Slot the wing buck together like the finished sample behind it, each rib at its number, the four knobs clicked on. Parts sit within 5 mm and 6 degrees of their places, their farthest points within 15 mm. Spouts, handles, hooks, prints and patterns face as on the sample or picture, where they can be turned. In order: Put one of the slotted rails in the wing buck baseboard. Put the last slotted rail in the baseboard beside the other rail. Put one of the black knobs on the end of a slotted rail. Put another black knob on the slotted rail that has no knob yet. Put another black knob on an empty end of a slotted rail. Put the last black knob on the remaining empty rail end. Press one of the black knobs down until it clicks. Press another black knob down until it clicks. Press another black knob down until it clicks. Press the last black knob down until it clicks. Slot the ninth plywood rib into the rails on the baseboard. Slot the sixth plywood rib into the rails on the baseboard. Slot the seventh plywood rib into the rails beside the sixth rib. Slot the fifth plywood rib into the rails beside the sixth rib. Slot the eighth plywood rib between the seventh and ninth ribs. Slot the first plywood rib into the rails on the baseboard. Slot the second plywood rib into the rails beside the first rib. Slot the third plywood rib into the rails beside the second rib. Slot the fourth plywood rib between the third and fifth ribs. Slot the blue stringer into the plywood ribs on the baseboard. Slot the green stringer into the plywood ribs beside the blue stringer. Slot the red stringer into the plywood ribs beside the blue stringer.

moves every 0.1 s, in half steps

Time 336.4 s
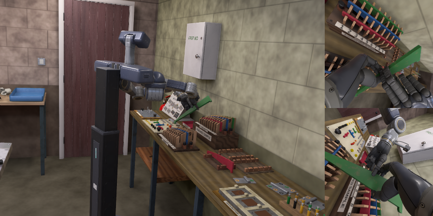C513 R568608766551580532476477594050t515514624i524578625m506580625r490543556l478542551e479564744 L562613771524521405441425468004t515464624i524444625m506445625r491460559l479460553e457601816

Rt499500500i500499500m500499500 Lr500499498l500499498
Rt500499500i500501500m500501500
Rt500498500i500503500m500503500
Rt500497500i500504500m500504500 Lr499499499l500499499
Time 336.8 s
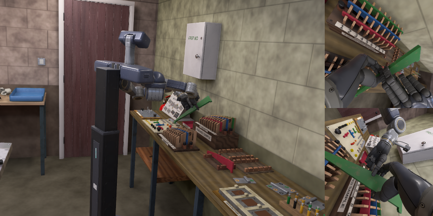C513 R568608766551580532476477594054t515511624i524580625m506582625r490543556l478542551e479564744 L562613771524521405441425468004t515464624i524444626m506445625r491459557l478459551e457601816

Rt500495500i500506500m500506500r500499502l500499501
Rt500496500i500506500m500503500r500500504l501497503
Rt500498500i500505500r500499504l500499504 Lr500498499
R495492494r500498506l500499503
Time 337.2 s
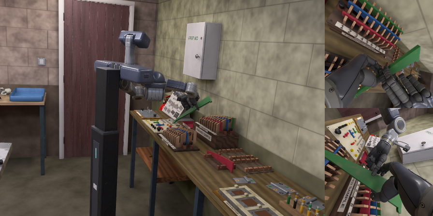C513 R568608766551580532476477594064t515507624i524586625m506586625r490543559l478540553e479564744 L562613771524521405442425468004t515464624i524444626m506445625r490458556l478458551e457601816

R484478488t500501500i499500500r500498505l500499506
R476466482i500499500r500500503e482506497
R474460478r500500502e481520498
R482466471498506503500r500500502l501500501e487528500
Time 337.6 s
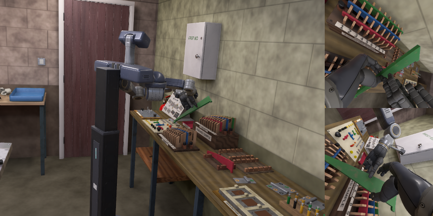C513 R564602763551580532476477594063t515508624i524586625m506586625r490541564l478539559e476565743 L562613771524521405441425469004t515464624i524444626m506445625r490457556l478458551e457601816

R497480458495516506500e500518500
R511496448496520509500
R519504444494524511500
R522508444494524511500
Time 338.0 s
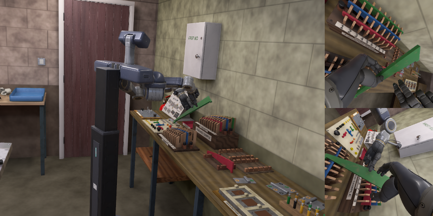C513 R565600753550584522491480597063t515508624i524586625m506586625r490541566l479539559e477567744 L562613771524521405442425469004t515464624i524444626m506445625r490457556l478458551e457601816

R520508443497524510500e524492505
R519508444497526510500e526490502
R520510443496526512500e526492505
R522510444496524512500
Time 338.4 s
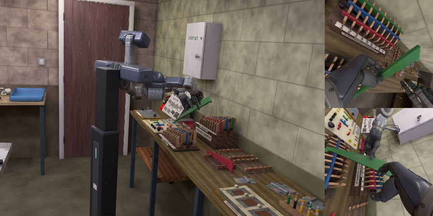C513 R570603740545588511511482598063t515508624i524586625m506586625r490541566l479539559e482566745 L562613771524521405441425468004t515464624i524444626m506445625r490457556l478458551e457601816

R522508444497524510500
R522508444499524512500 L500498497
R522508444499524512500e540492503
R522508444499524512500e542490501
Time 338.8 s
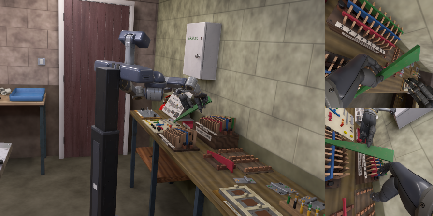C513 R574605728538592502530485594063t515508624i524586625m506586625r490541566l479539559e490565745 L563613771524521405442425468004t515464624i524444626m506445625r490457556l478458551e457601816

R520510443499526512500e540492500
R520510443500526513500
R522508444502524511500
R522508444502524511500
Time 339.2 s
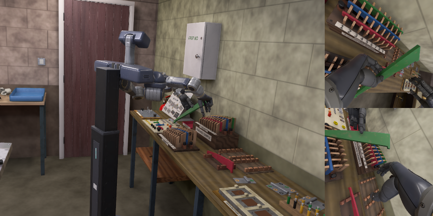C513 R579607716529595496549489587063t515508624i524586625m506586625r490541566l479539559e501563745 L562612771524521405442425468004t515464624i524444626m506445625r490457556l478458551e457601816

R522508444502524511500e550494493
R520508443502524511500e549490491
R520510443503524510500e552492487
R521510441504524511500
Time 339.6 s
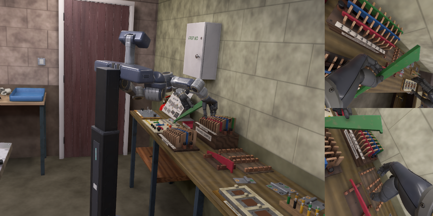C513 R584610703520598493565492576063t515508624i524586625m506586625r490541566l479539559e512561743 L563612771524521405442425468004t515464624i524444626m506445625r490457556l478458551e457601816

R523508442504526511500
R522508444504526511500
R520510443504524511500
R521510441506524509500e555494473
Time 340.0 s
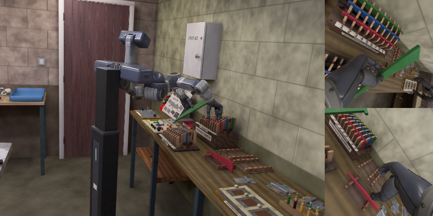C513 R588612691510599494579496562063t515508624i524586625m506586625r490541566l479539559e525561738 L563612771524521405442425468004t515464624i524444626m506445625r490457556l478458551e457601816

R521508441506524509500e552490471
R519508444506524509500
R518508446507524508500
R515508454505520506500
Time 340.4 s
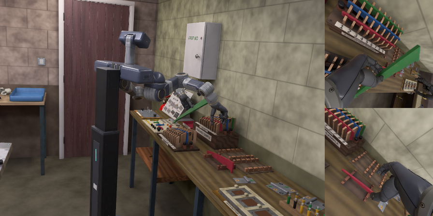C513 R593614679502600498589499546063t515508624i524586625m506586625r490541566l479539559e536560731 L563612771524521405442425468004t515464624i524444626m506445625r490457556l478458551e457601816

R510506467504514505500
R504502481
R500498493500502500500
hold
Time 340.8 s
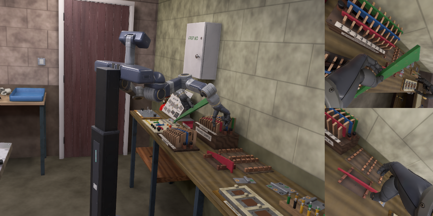C513 R595615674499600500592501540063t515508624i524586625m506586625r490541566l479539559e541560728 L563612771524521405442425468004t515464624i524444626m506445625r490457556l478458551e457601816

hold
hold
hold
hold
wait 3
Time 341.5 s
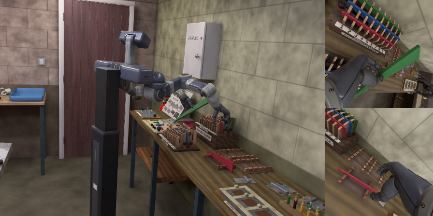C513 R595615674500600499592501540063t515508624i524586625m506586625r490541566l479539559e540560729 L563612771524521405442425468004t515464624i524444626m506445625r490457556l478458551e457601816

R497498500 L496490499506502499500
L496484499510506500500
L496492499517510500500
L494506501522512501500
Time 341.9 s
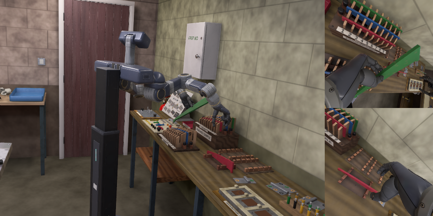C513 R595615675500600499592501540063t515508624i524586625m506586625r490541566l479539559e540560729 L562612771519531407440428464004t515464624i524444626m506445625r490457556l478458551e459598817

L494512501523512500500t502483494i498509496
L493512500523512500500t502481493i498510496m499509496e513474502
L493512500523512500500t502479492i498511496
L492514501523512500500i498511496
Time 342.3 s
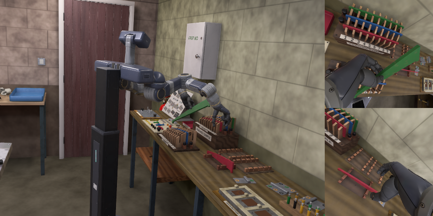C513 R595615675500600499592501540063t515508624i524586625m506586625r490541566l479539559e540560729 L561615772510546412436435458004t515463624i524444626m506445625r490457556l478458551e461593818

L493514500522514497500
L493512500522514497500
L493512500522512497500
L493514500524512495500
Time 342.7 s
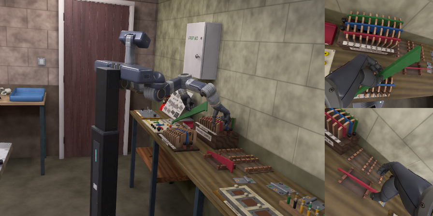C513 R595615674500600499592501540063t515508624i524586625m506586625r490541566l479539559e540560729 L559619773503561421431444454004t515463624i524445626m506445625r490457556l478458551e463590818

L493514500522514494500
L491512498522514494500
L493512500522512494500
L493514500522512491500
